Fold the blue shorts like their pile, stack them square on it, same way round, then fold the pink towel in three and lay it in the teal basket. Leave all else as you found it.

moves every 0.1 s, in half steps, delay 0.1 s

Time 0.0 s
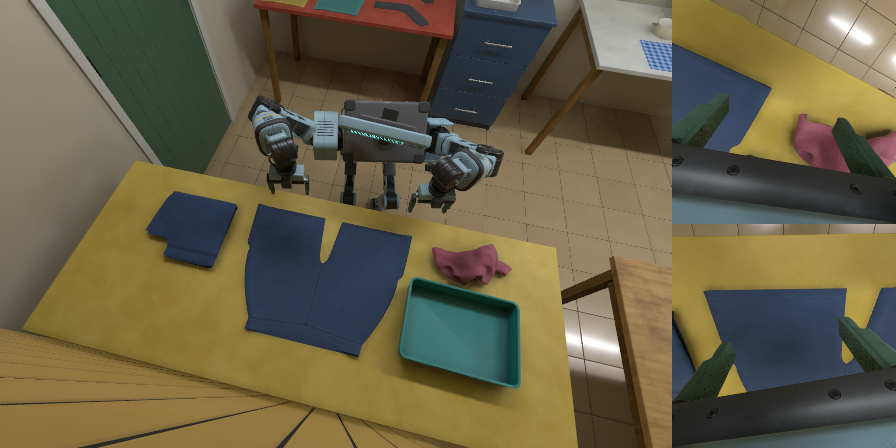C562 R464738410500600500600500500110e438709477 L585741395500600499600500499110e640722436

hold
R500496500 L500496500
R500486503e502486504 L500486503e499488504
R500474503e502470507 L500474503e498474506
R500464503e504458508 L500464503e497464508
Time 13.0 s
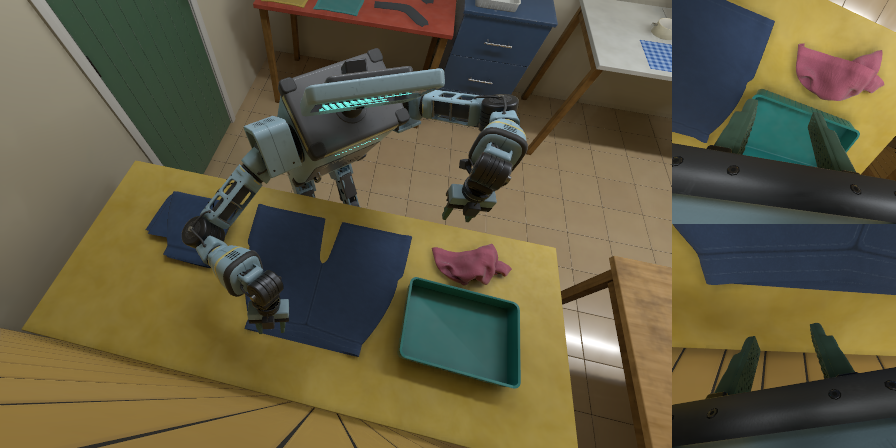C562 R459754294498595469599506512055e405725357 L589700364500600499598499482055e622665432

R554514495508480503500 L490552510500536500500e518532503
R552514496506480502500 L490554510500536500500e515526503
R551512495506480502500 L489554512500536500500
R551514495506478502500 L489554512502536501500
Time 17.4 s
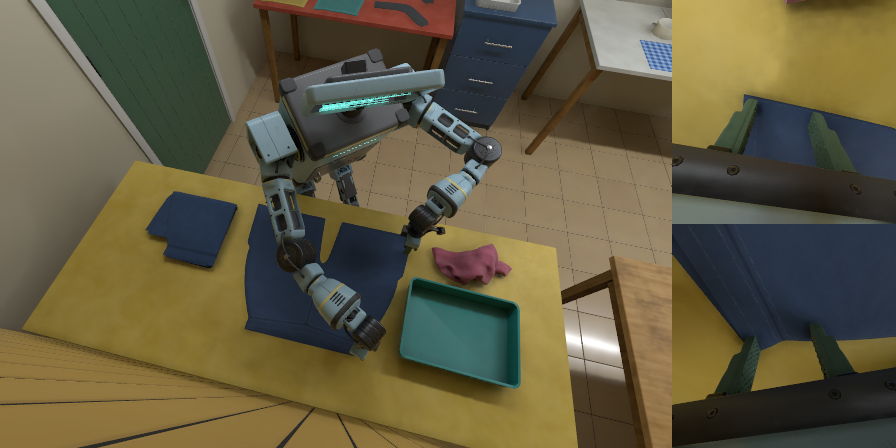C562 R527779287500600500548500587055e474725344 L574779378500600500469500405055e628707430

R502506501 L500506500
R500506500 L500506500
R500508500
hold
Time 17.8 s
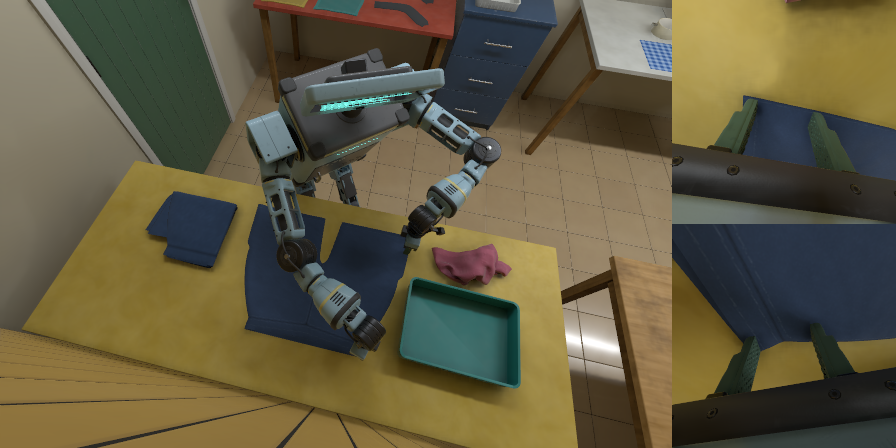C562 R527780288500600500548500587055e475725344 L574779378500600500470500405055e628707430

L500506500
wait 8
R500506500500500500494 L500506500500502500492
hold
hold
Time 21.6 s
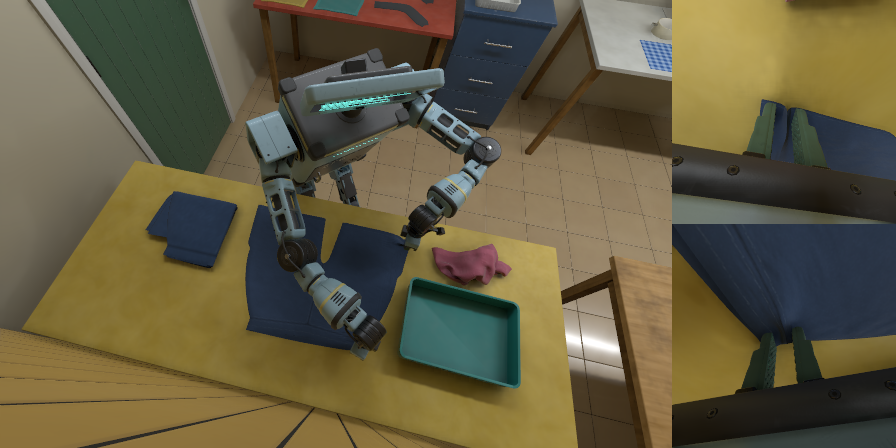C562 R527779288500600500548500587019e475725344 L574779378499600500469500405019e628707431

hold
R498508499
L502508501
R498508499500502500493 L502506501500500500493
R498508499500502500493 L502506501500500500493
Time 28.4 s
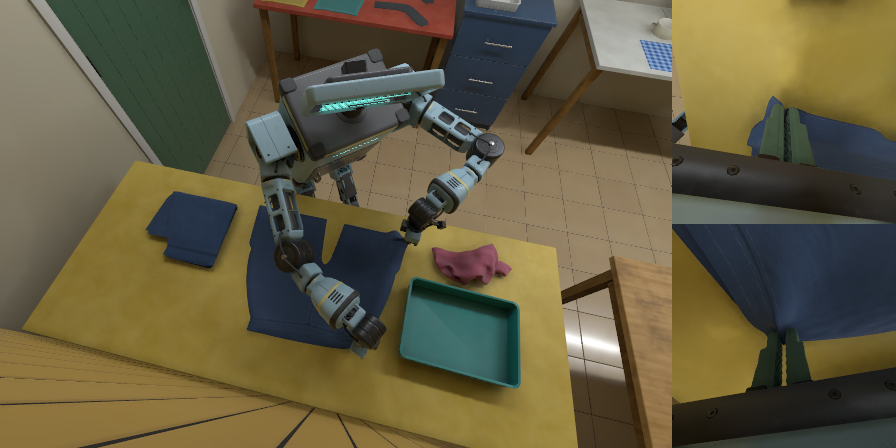C562 R526773288500600500547500588006e472723343 L571766378500600500470500404003e628701429

R491480498 L482460507e494472491
R491480498498500499500 L480460507
R491482498 L477460508502498501500
R490482497499498502500 L475460507
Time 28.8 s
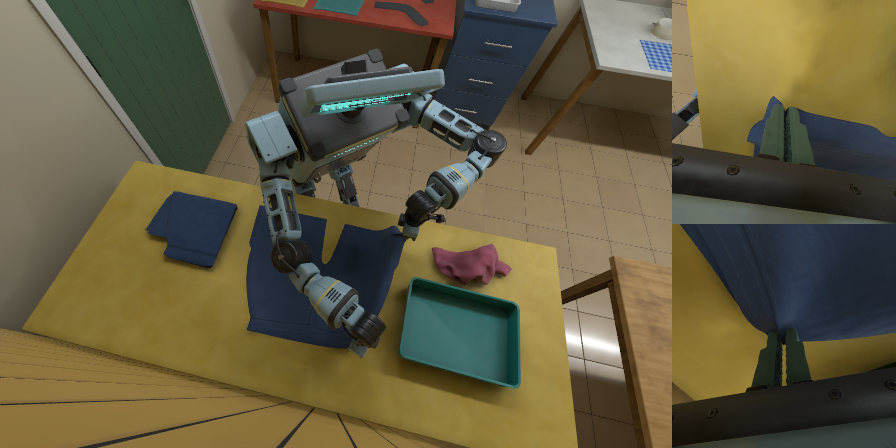C562 R524768288500600500547500588006e470723342 L567758379500600500472500404003e626696427

R491482498 L472462507
R490482500 L468462509500498500500
R488482499500500500500 L464462511
R488482499 L462462512501498498500
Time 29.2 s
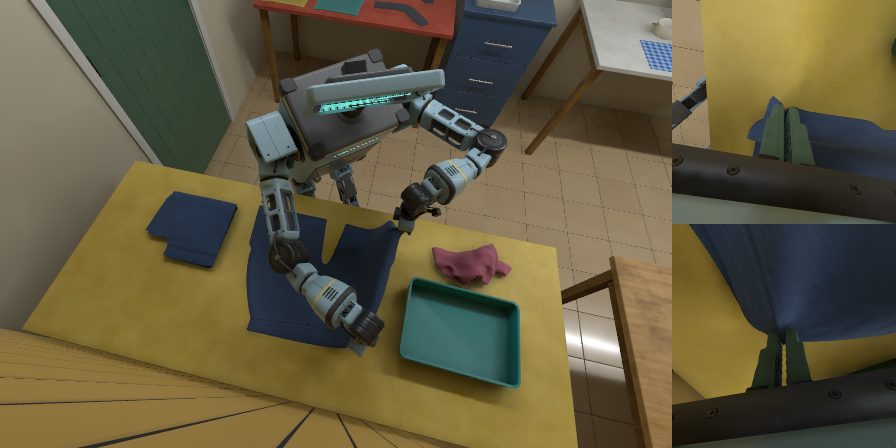C562 R523765289500600500546500589006e468722341 L561749381500600500473500404003e624692424

R490484500500498500500 L460464510
R488486499 L457464511502498501500
R488486499 L456466512e474472481
R490486500 L459470512e476474482
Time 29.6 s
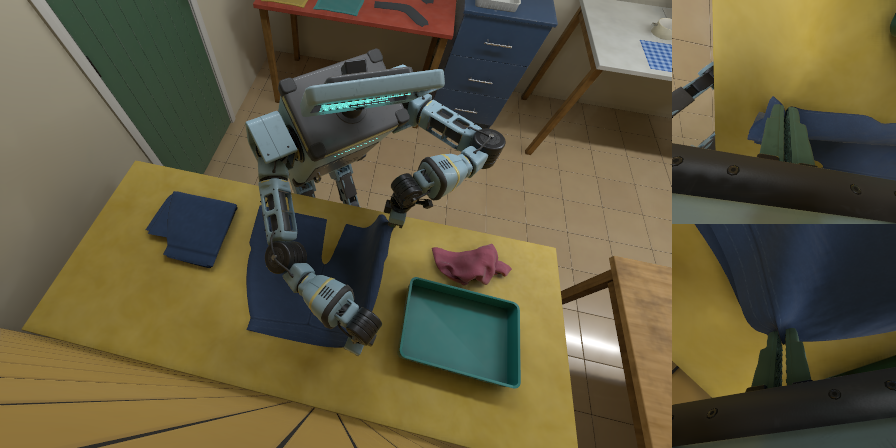C562 R521761289500600501545499589006e466721341 L552742383500600500475501403003e618687420

R490490500497500500500 L464474511500498500500
R490496500 L471480509
R492492497 L477482508
R494496498500500500500 L485490507
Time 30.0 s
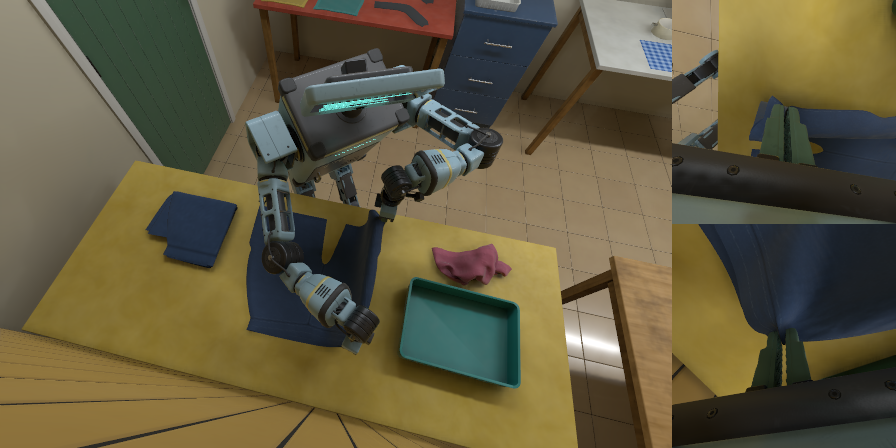C562 R519759290500600500544500590006e464721341 L544736385501600500476500403003e614684417

L489494504
hold
hold
L500498503
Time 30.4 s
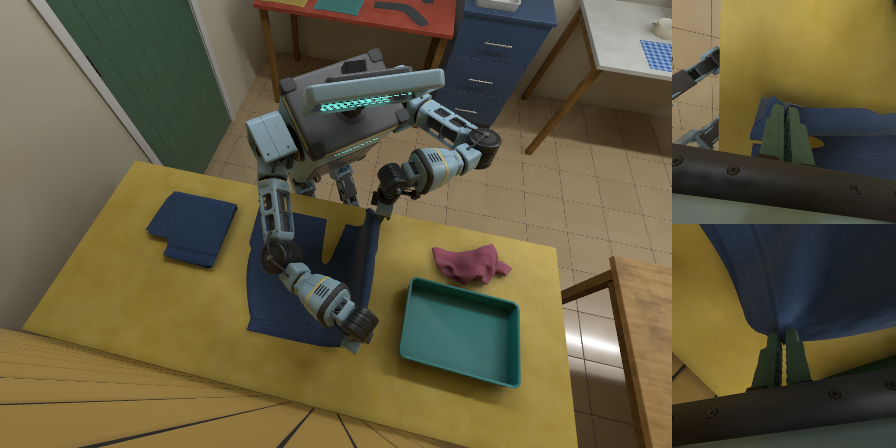C562 R519759290500600501544500590006e464721341 L543735385500600500476500403003e613683416

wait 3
R498498496497500498500 L500500503501500498500
R497498498496500492500 L500498503501500496500
R494500498495500486500 L499498502498500489500
R494500498494498481500 L497498500496502485500
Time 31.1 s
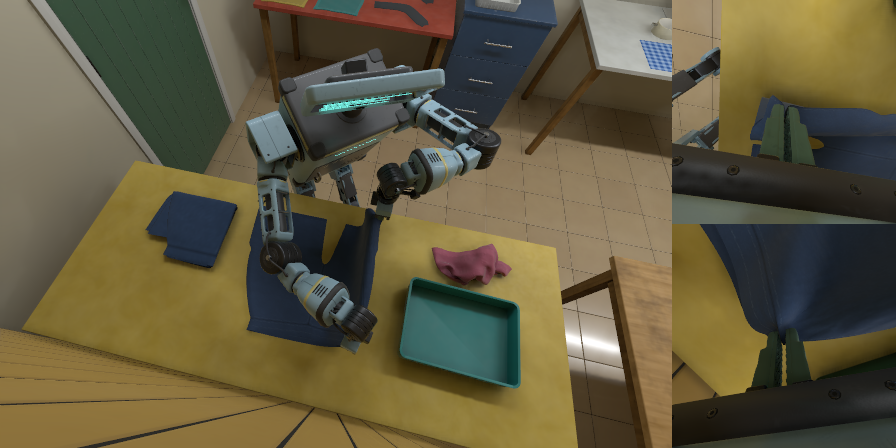C562 R519759290504600499544499590006e460723341 L543735385503600500477500403003e611682415

R495500496491498476500 L494498501497502483500
R497498498490498473500 L496498502497500480500
R496498499491498471500 L496496502495500479500
R494496501490498470500 L496496502495500479500
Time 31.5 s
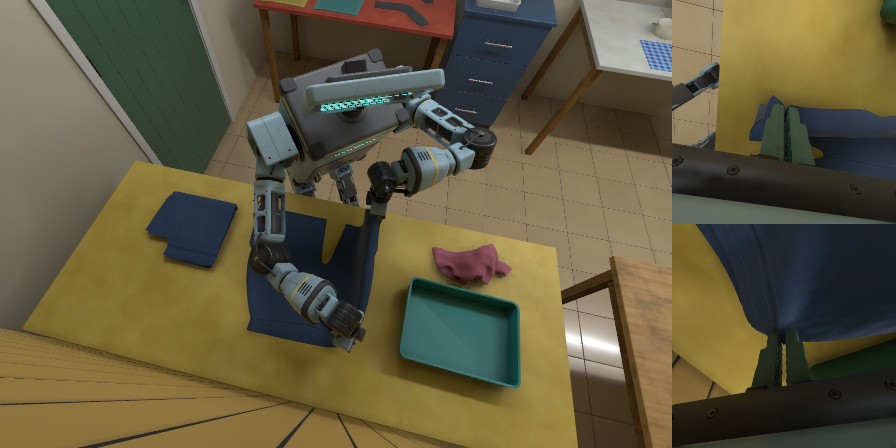C562 R518759290523597494541496591006e450729343 L542735385517599496476500403003e605678411

R493496500490498470500 L496496499495500479500
R496496499490498470500 L496496499495500479500
R496496499490498470500 L496496499495500479500e459460492
R494494501491498471500 L496496499495502479500e454450496
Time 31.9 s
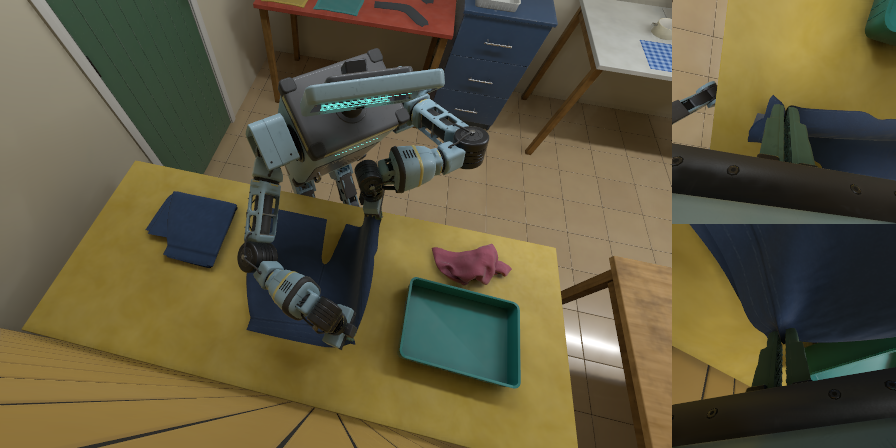C562 R517758291544589488538494592006e439736347 L541734385532595493476501403003e596672409

R494494501493498472490 L494496501496500482500
R496496502494498478500 L497496500496500485500
R497498500495498484500e474508511 L498498499497500490500e474480498
R498498499497498490500 L500498500498500493500
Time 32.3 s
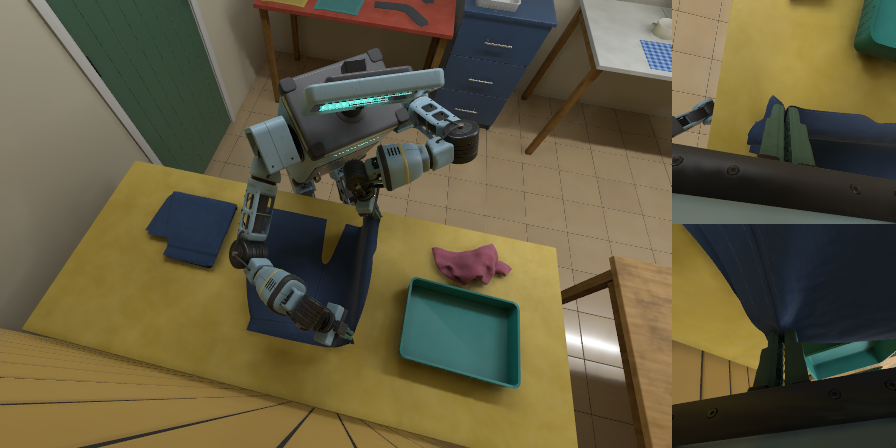C562 R516757291560579484536491593004e432740351 L540734385544589490476500403003e588666408

R500498500498500496500 Le489488502
hold
hold
hold
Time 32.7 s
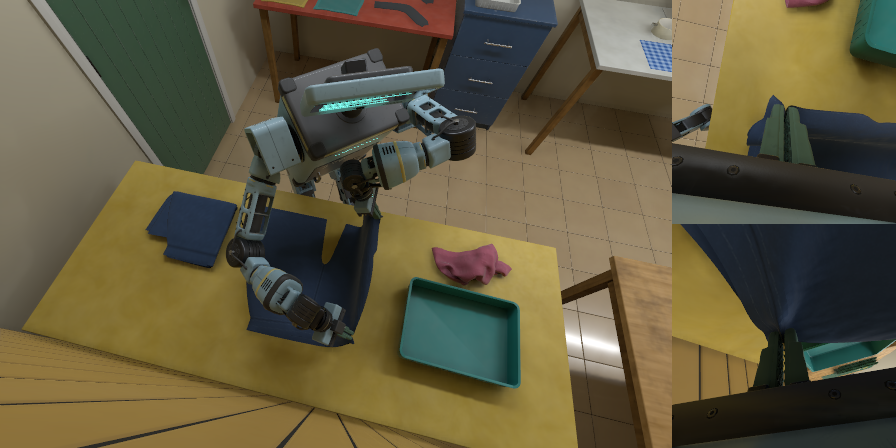C562 R516757291562577484535492593004e431740352 L540733385546588489476500403003e587664408

hold
hold
hold
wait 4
B499499500
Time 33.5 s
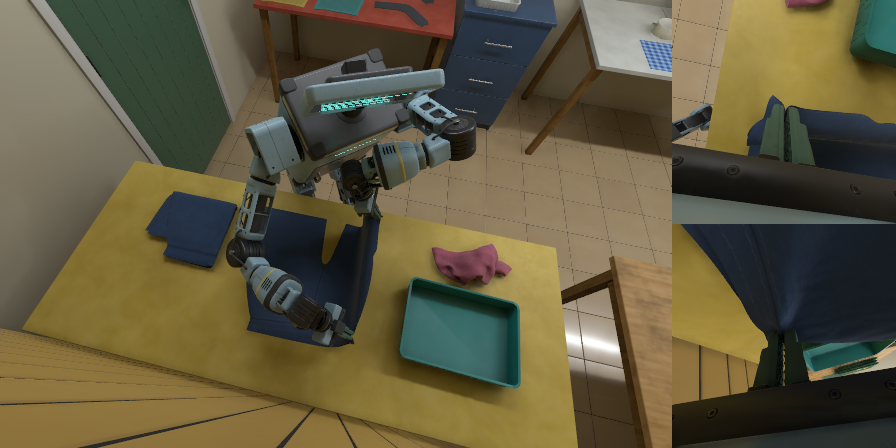C562 R516757291562577484535492593004e431740352 L540733385545588489476500403003e587664408

B496496500
B492491500
B487486500
B482481500
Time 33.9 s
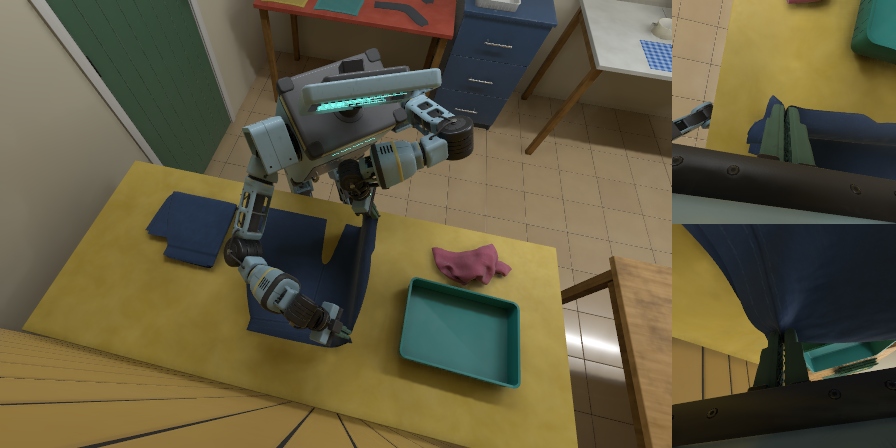C562 R512757292562577484535492593004e426740353 L536734386545588489476500403003e583664409

B477477499
R497500500 B474473499
B471470500
B469467500
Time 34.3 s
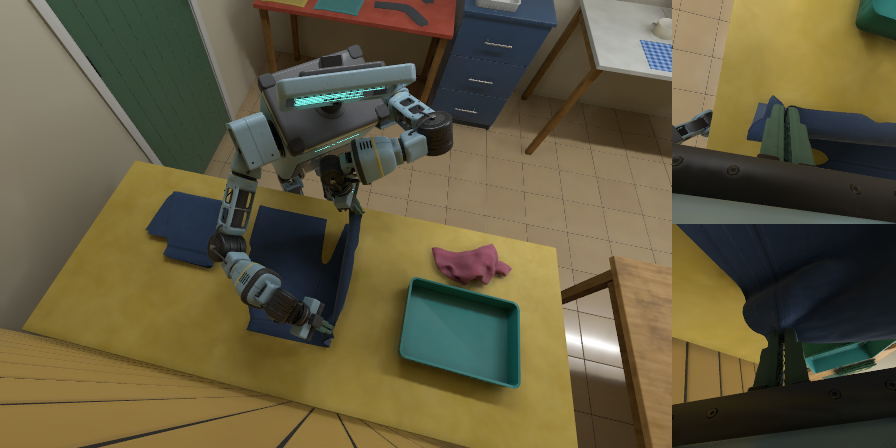C562 R496757296562577484535492593004e411740357 L520733390545588489476500403003e567664413

B467465499
B466465499
B466464500
B467465500
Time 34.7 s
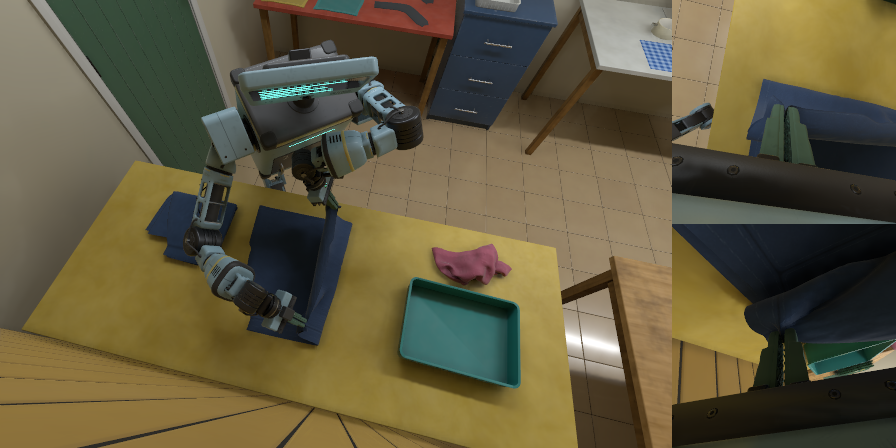C562 R474757302562577483535492593004e389740363 L498733395545588489475500403003e546664418

B468466499
B470468499
B473471500
B476475500
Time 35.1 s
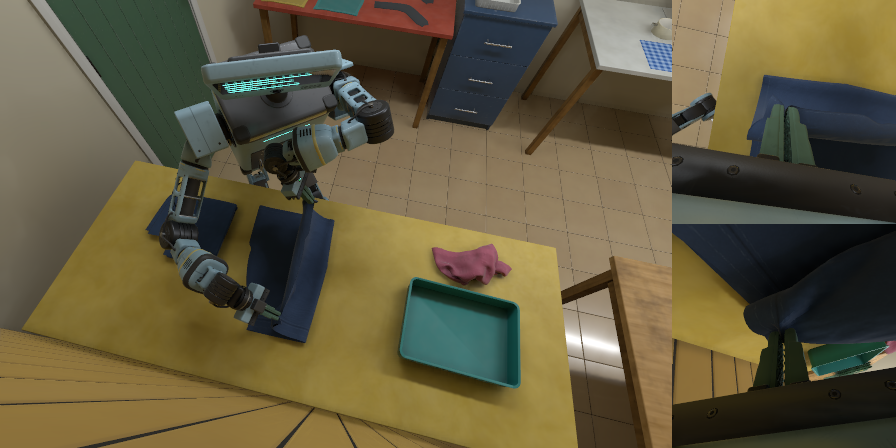C562 R455757307562577483535492593004e370740368 L479733400546588489475500403003e527664423

B479479500
B484483500
B489488500
B493493500
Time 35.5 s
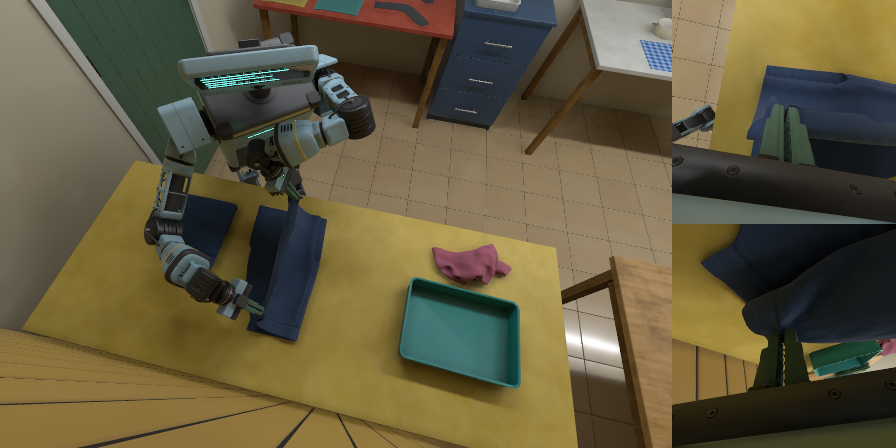C562 R444757309562576483535492593004e359740370 L468733403546588488475500403003e516664426

hold
L502500501
hold
hold
